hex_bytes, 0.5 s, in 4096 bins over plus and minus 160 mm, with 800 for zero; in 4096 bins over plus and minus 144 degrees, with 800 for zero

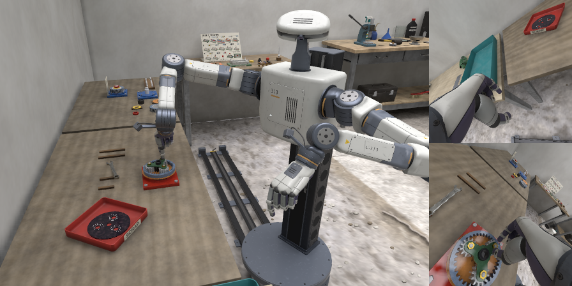R -222 616 1174, 0 100 0, -29 0 96, 7, tips 15 31 125, 15 63 125, 6 44 74, -10 40 66, -22 40 59. L 180 543 714, 0 100 0, 84 0 54, 32, tips 15 -14 124, 15 -79 126, 6 -43 74, -9 -40 66, -21 -39 60. Base. Camera 705, 0 44 90, 100 1 0

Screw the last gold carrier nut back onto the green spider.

8088038038048004B2EC2800800800800800800800800800800800800800800800800800800800800800AA6800800800800800800800800800800800800800800800800800800
